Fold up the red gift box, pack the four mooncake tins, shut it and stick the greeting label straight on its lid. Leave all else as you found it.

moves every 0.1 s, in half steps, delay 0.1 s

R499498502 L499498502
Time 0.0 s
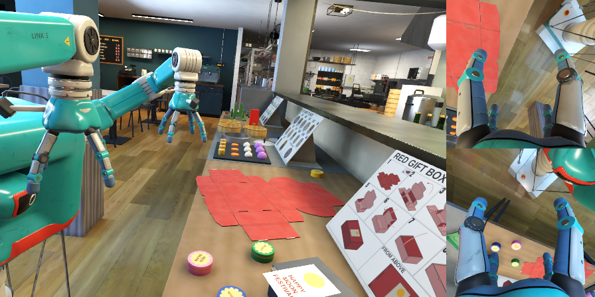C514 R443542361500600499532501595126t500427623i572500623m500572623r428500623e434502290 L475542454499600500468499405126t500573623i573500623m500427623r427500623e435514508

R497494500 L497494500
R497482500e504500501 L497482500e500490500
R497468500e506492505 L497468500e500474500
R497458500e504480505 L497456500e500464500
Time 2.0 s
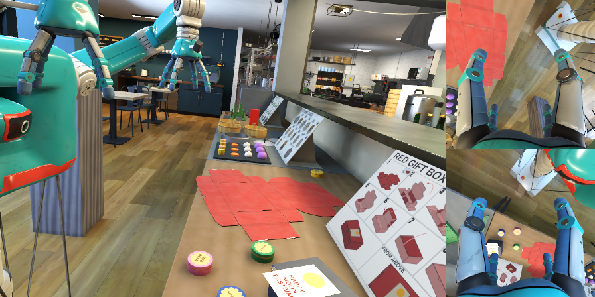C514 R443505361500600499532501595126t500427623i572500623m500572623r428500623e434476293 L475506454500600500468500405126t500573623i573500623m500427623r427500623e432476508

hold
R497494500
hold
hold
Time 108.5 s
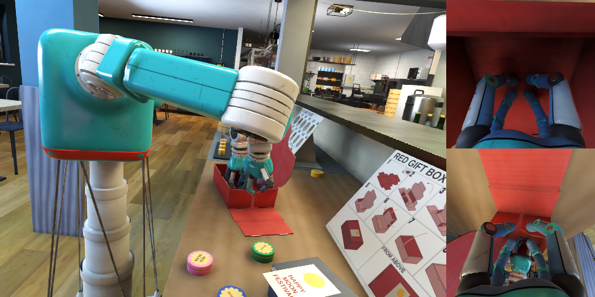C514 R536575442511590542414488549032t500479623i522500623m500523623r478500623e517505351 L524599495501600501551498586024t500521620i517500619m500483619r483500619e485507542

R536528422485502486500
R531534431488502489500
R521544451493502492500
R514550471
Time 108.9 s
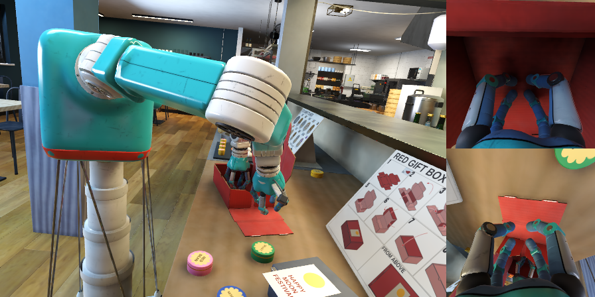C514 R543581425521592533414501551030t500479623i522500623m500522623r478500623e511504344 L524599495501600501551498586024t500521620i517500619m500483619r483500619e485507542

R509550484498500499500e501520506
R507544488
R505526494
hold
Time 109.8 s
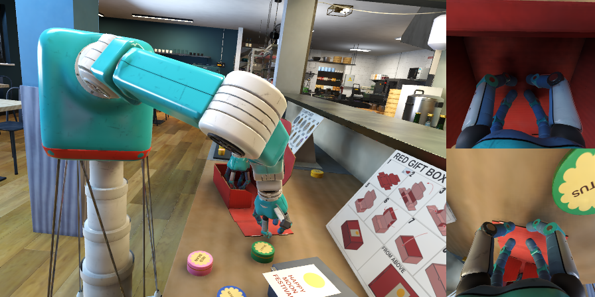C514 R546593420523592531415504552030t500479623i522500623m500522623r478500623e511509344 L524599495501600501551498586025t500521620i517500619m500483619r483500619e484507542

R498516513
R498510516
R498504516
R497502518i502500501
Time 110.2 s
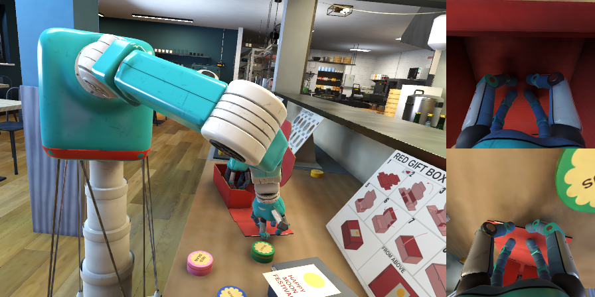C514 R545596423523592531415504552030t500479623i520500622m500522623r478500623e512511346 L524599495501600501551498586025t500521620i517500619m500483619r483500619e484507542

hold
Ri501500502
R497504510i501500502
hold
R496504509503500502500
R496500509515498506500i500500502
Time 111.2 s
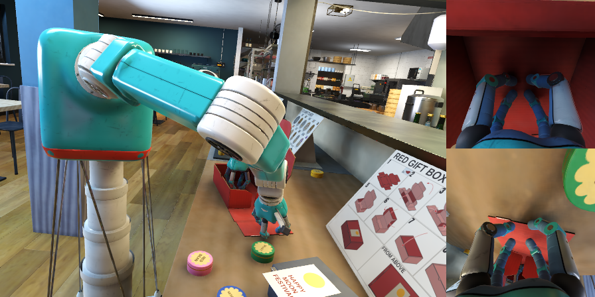C514 R545594423517587545413492549030t500479623i525500625m500522623r478500623e510510343 L524599495501600501551498586025t500521620i517500619m500483619r483500619e484507542

R500476507530498510500i494500499
R499470514521498506500i492500498
R496468522509500502500i491500498
R491466533494502498500i490500497
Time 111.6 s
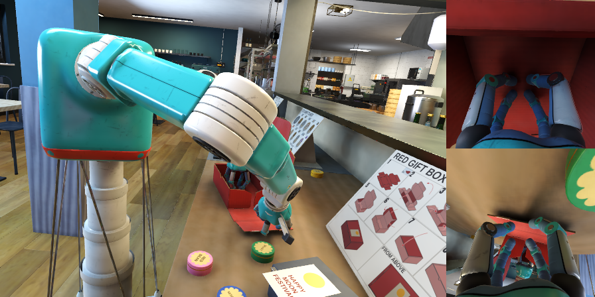C514 R545590423510578562413477543030t500479623i527500625m500522623r478500623e506510338 L524599495501600501551498586025t500521620i517500619m500483619r483500619e484507542

R489466542484502495500i490500497e533456532
R487470550478502496500i490500497e536466539
R488476553475504497500i490500498e537482547
R483486550481504496500e529502541
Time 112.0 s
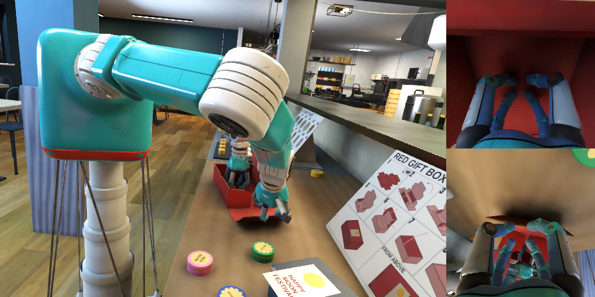C514 R543583428514584552413485547030t500479623i521500622m500522623r478500623e511501343 L524598495501600501551498586025t500521620i517500619m500483619r483500619e484507542

R479492542486504495500i498500500e522506534
R477500530481504496500e523510540
R479508524474504495500i501500501e527508550
R487514518466504495500i501500501e530508560
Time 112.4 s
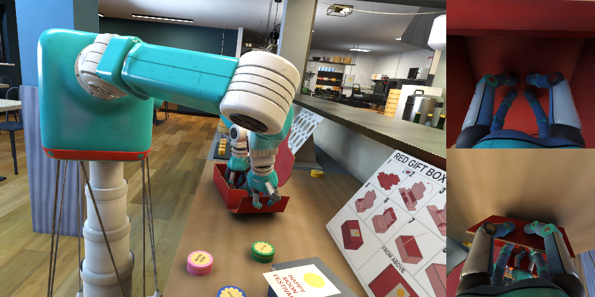C514 R539581437518591538414496551030t500478623i517500622m500522623r478500623e517502352 L524598495501600501551498586025t500521620i517500619m500483619r483500619e485507542

R493518510464504495500i502500501
R498510506477502498500
R500502503i502500500
R500500500498500499500
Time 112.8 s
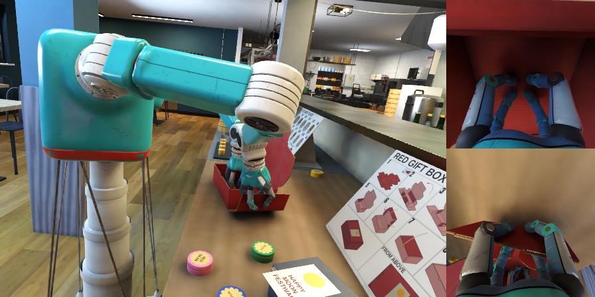C514 R537585439522596517415511552031t500477624i520500623m500522623r478500623e522503363 L524598495501600501551498586025t500521620i517500619m500483619r483500619e485507542

hold
Ri502500500
Ri500500499m500496500r505500500
Ri499500500r506500500
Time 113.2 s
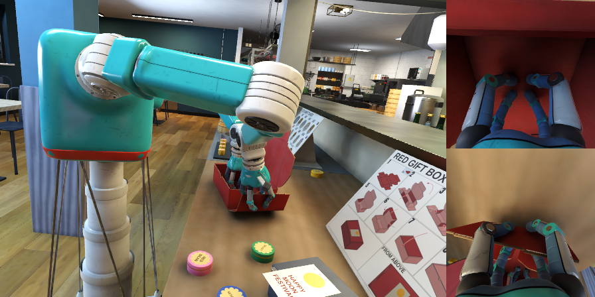C514 R536585438523596516415511552031t500477624i521500623m500522623r478500623e523503364 L524598495501600501551498586025t500521620i517500619m500483619r483500619e485507542

Ri499500500m500495500
Ri501500500m500495500r506500499
Ri501500500m500495500r506500500
Rm500495500r505500500
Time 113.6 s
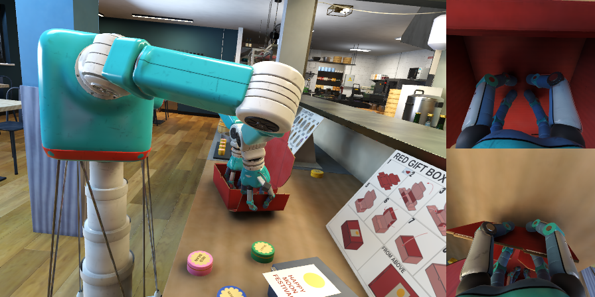C514 R536585438523596516415511552026t500477624i521500623m500516623r485500623e523503364 L524598495501600501551498586025t500521620i517500619m500483619r483500619e485507542

Rm500495500r505500500
Rm500495500r506500500
Rm500495500r506500500
Rm500495500r506500500
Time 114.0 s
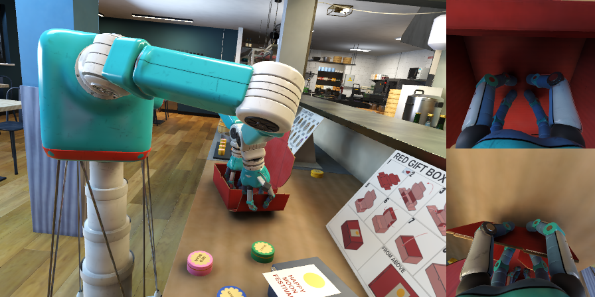C514 R536585438523596516415511552020t500477624i522500623m500511623r491500624e523503364 L524598495501600501551498586025t500521620i517500619m500483619r483500619e485507542

Rm500494499r506500499
Rm500494499
Rt500503499i497500499m500496498r505500497
Rt500507497i492500497m500492495r509500494
R502496501t500506498i494500498m500493495r508500495
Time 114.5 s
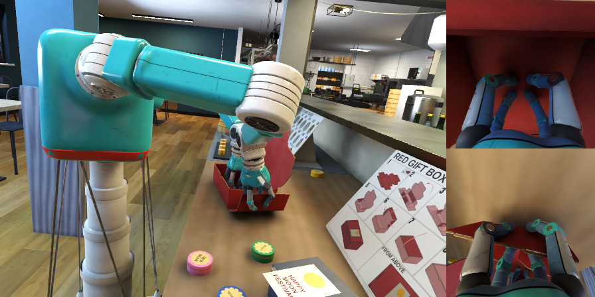C514 R537585438523596516415511552017t500478623i521500623m500508624r494500624e523503364 L524598495501600501551498586025t500521620i517500619m500483619r483500619e485507542

R501488498496502499500t500506498i495500498m500492495r508500495
R501476498490502497500i496500499m500491495r509500495
R499466512485502496500t500502499i498500499m500492496r508500496
R496458529481502496500i499500500m500493496r507500496
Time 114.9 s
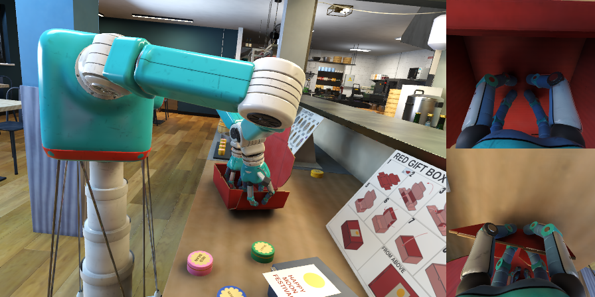C514 R536581438524596511416515552012t500482622i515500621m500507623r495500623e523502365 L524598495501600501551498586025t500521620i517500619m500483619r483500619e485507542

R493456540476504495500t500502499i499500499m500492495r509500495
R491462546475504494500t500503499i497500499m500490495r510500494
R489472552474504495500i495500498m500489494r511500493
R489478554474504495500t500503498i494500497m500488493r513500492
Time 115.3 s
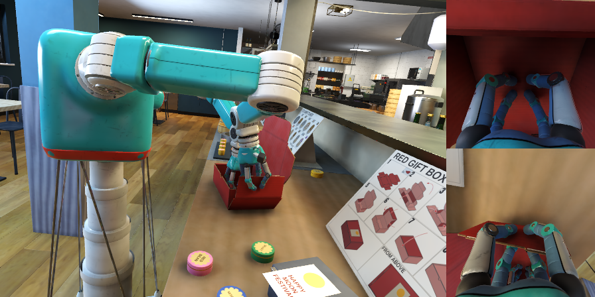C514 R534573447528596493418528551010t500484621i515500621m500507623r495500623e527497380 L524598495501600501551498586025t500521620i517500619m500483619r483500619e485507542

R491484553476502495500t500504498i493500496m500487492r514500491
R491490546481502496500r514500492
R494494528490502497500i493500497m500486492r515500492
hold
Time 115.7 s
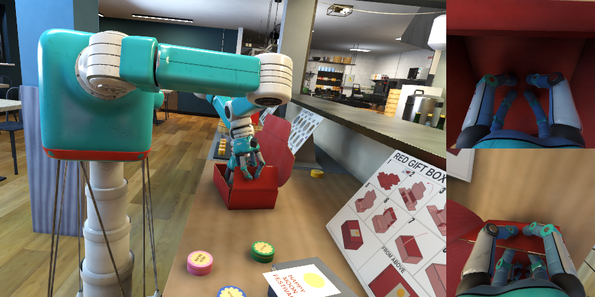C514 R532570457531592477420538547008t500486620i514500620m500507623r495500623e527496400 L524598495501600501551498586025t500521620i517500619m500483619r483500619e485507542

Rr515500491
hold
R502500501i495500497m500489494r511500493
Rt500501500i498500499m500496498r504500498
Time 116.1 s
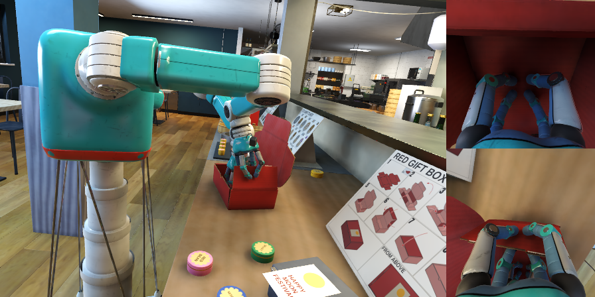C514 R532570457531592477420539547008t500486620i513500620m500507623r495500624e527496402 L524598495501600501551498586025t500521620i517500619m500483619r483500619e485507542

Rt500499500i501500500m500501500r499500500
Rt500497500i502500500m500502500r498500500
Rt500496500i504500500m500503499r497500500
Rt500495500i504500500m500503499r496500499
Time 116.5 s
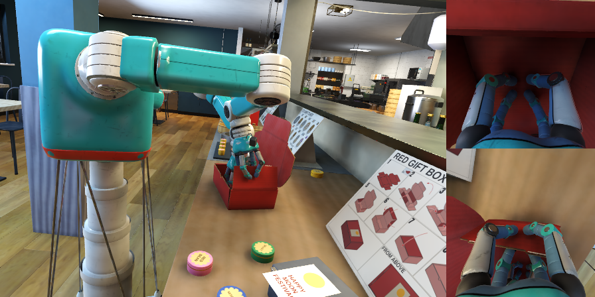C514 R532570457531592477420539547012t500484620i515500621m500509624r493500624e527497402 L524598495501600501551498586025t500521620i517500619m500483619r483500619e485507542

Rt500486502i516500502m500518500r481500500
Rt500478502i527500501m500526500r471500499
Rt500472502i539500499m500532500r466500500
Rt500479501i536500497m500523500
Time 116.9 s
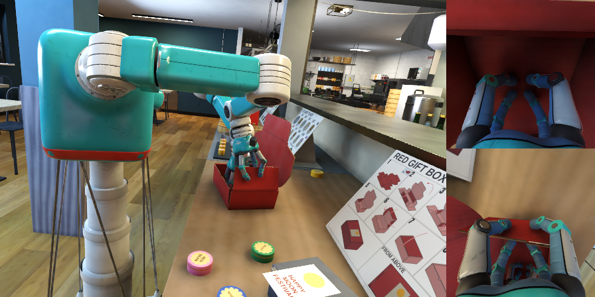C514 R532570457531592477420539547047t500467623i534500623m500527623r475500624e527497402 L524598495501600501551498586025t500521620i517500619m500483619r483500619e485507542

Rt500485500i512500500
Rt500491499i495500501m500506500
R502498497502500501500i488500502
R506488479508500506500t500497500
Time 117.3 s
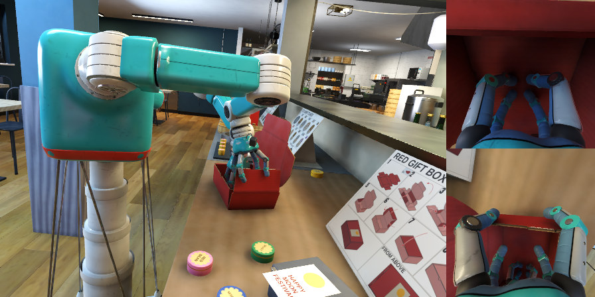C514 R532570457531592477420538547084t500447623i552500622m500544623r456500623e527497402 L524598495501600501551498586025t500521620i517500619m500483619r483500619e485507542

R512478457515498514500t500503501i497500501
R520470430524498521500t500508501i498500500
R524468413532498524500e485476349
R525478409533498519500t500506500
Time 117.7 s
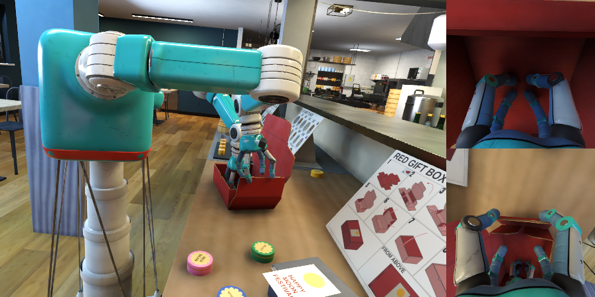C514 R535566446520598491416522550081t500451623i547500623m500545623r455500623e528494385 L524598495501600501551498586025t500521620i517500619m500483619r483500619e485507542

R524492413532498514500t500507500i488500499m500489499r511500499
R526510417530498510500t500501500i499500500m500501500r499500500
R528524421530498507500m500502500r498500500
R526544427530498507500t500498500
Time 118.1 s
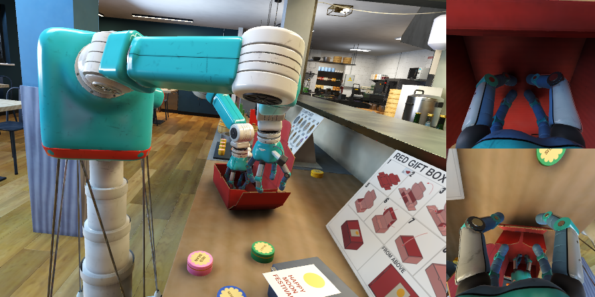C514 R540565428510598516414501552072t500456623i541500623m500541623r459500623e519492355 L524598495501600501551498586025t500521620i517500619m500483619r483500619e484507542

R522562437527498507500
R515572464521498506500
R506572495515498504500
R498560519
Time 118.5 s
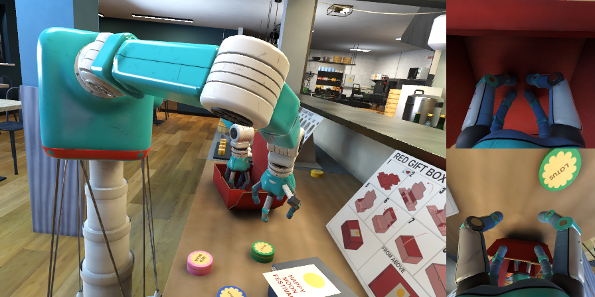C514 R543579418505594534414487549077t500455623i545500623m500545623r455500623e510498341 L524598495501600501551498586025t500521620i517500619m500483619r483500619e484507542

R495546534502500501500e518530526
R493530542e522524534
R491512548502500501500e521516533
R491490548504500501500
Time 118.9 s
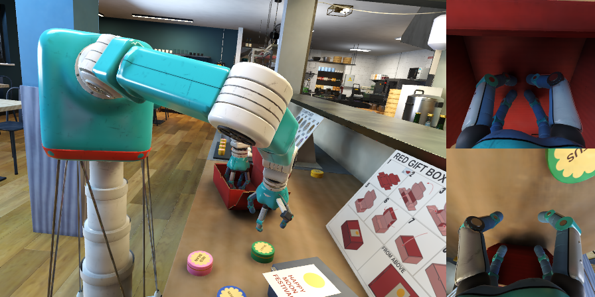C514 R542588426504593536414485549077t500455623i545500623m500545623r455500623e513505346 L524598495501600501551498586025t500521620i517500619m500483619r483500619e485507542

R490476547507500500500
R491472546510500503500
R491474546512498504500
R491478546514498505500
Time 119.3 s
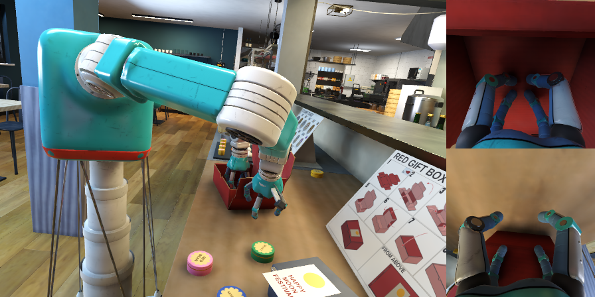C514 R539584436503591542414481548077t500455623i545500623m500545623r455500623e516506351 L524598495501600501551498586025t500521620i517500619m500483619r483500619e485507542

R491482546514498505500
R491488543510500503500
R492490541507500500500
R491492538504500501500
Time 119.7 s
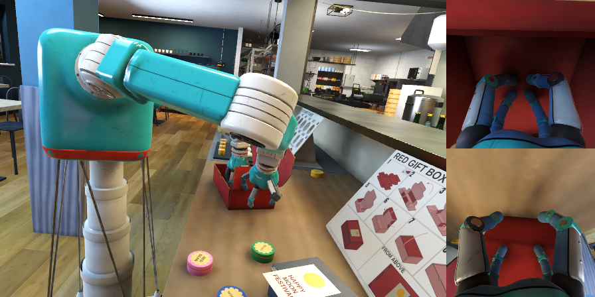C514 R537580446500587549414475545076t500455623i545500623m500544623r455500623e517508354 L524598495501600501551498586025t500521620i517500619m500483619r483500619e485507542

R493496537m500502500
R494498538502500501500
R494500545m500508502
R491504546m500512502
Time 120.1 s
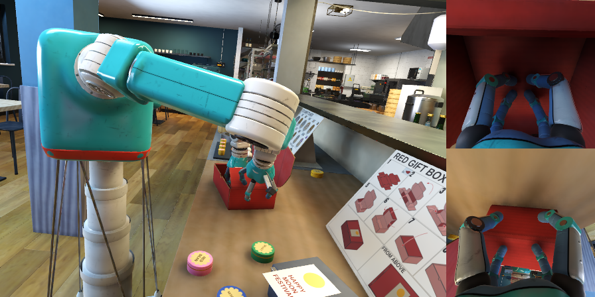C514 R535579453499586551414473544069t500455623i545500623m500536621r455500623e520509358 L524598495501600501551498586025t500521620i517500619m500483619r483500619e484507542

R491508543m500514503e513510537
R493508530m500512501e510504527
R496504515
R501502506m500504500
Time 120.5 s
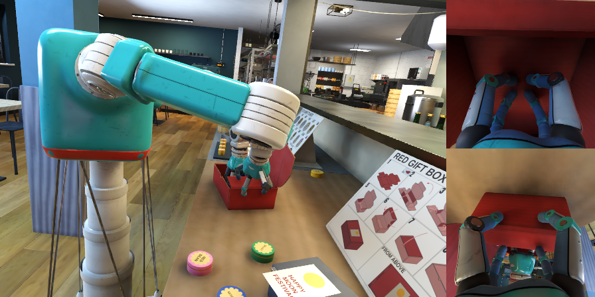C514 R533579461499586551414473544081t500455623i545500623m500549623r455500623e522511365 L524598495501600501551498586025t500521620i517500619m500483619r483500619e485507542

R502502501m500501500
Rm500499501
Rm500498501
Rt500504500m500498500r504500500
R499510502494502495500t500505500m500497500r505500500
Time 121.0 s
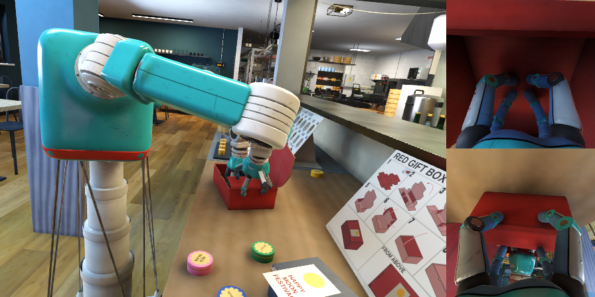C514 R533579461499586551414473544083t500455623i545500623m500551624r455500623e522511366 L524598495501600501551498586025t500521620i517500619m500483619r483500619e485507542

R496518505486502489500m500496500r505500500
R494520505482502487500t500500499m500496500r505500500
R493522502481504486500t500499500m500495500r505500500
R493524502480504487500m500495500r505500500
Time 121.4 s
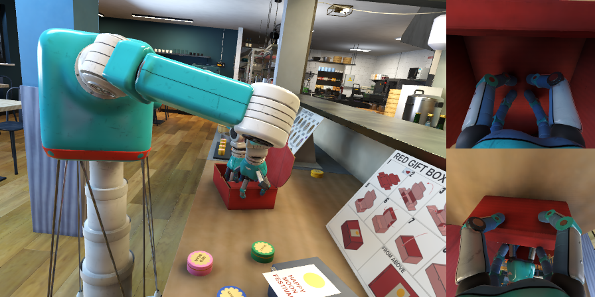C514 R533582462506590544414482547078t500457623i545500623m500549623r460500623e523511370 L524598495501600501551498586025t500521620i517500619m500483619r483500619e485507542

R494524501478504486500m500495500r505500500
R496524499476504485500m500495500r505500500
R497524498476504485500m500495500r505500500
R497522498481504486500m500495500r506500500
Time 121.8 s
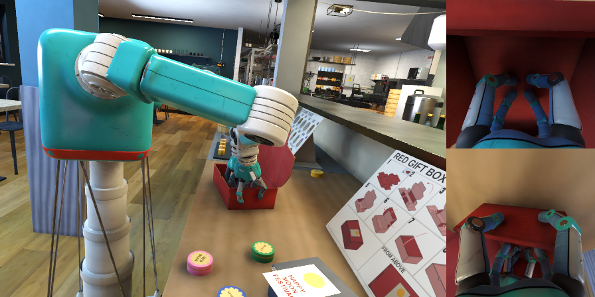C514 R531587461517595528414500551074t500457623i545500623m500544623r465500623e525513378 L524598495501600501551498586025t500521620i517500619m500483619r483500619e485507542

R498520496482504487500m500495500r506500500
R500518497484502488500m500495500r506500500
R501516496486502489500m500495500r506500500
R501512496488502489500m500501500r506500500
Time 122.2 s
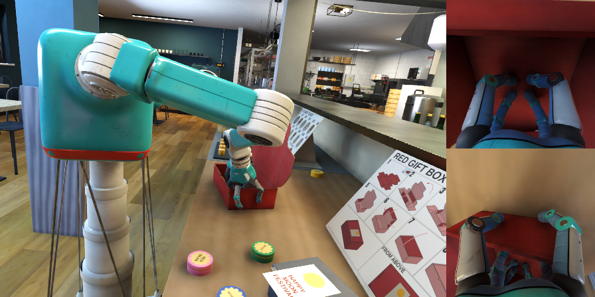C514 R531592461527595515416515553071t500457623i545500623m500540623r472500623e525515386 L524598495501600501551498586025t500521620i517500619m500483619r483500619e485507542

R501510496492502491500t500507499i490500499m500491498r509500497
R500506497496502495500t500521495i471500493m500473491r526500487
Rt500531488i457500482m500459480r538500473
Rt500528488i461500481m500463479r536500472
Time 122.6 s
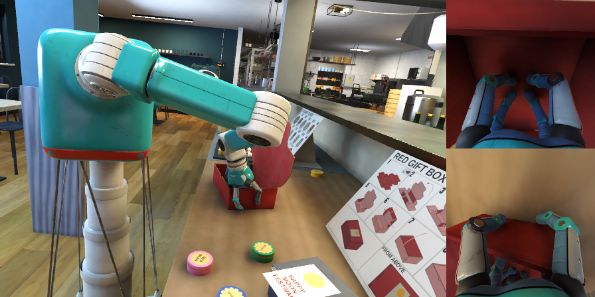C514 R531594460533594509418524553053t500464622i536500622m500531621r478500622e525516389 L524598495501600501551498586025t500521620i517500619m500483619r483500619e485507542

Rt500522490i469500484m500475486r531500476
R498498503t500517492m500490496r523500483
Rt500520491i470500482m500484492r526500484
Rm500484491
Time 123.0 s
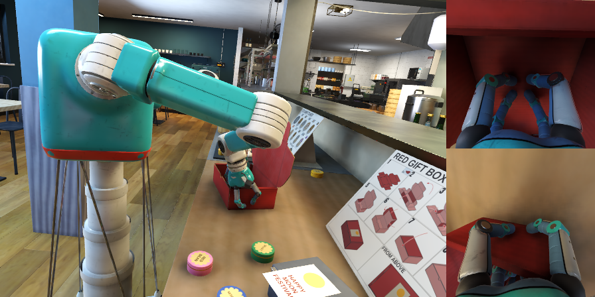C514 R531594459534594508419525553015t500479618i521500618m500507612r494500613e525516389 L524598495501600501551498586025t500521620i517500619m500483619r483500619e485507542

Rm500484490r526500482
Rt500520489i470500480m500483487r526500479
Ri470500479r526500478
hold
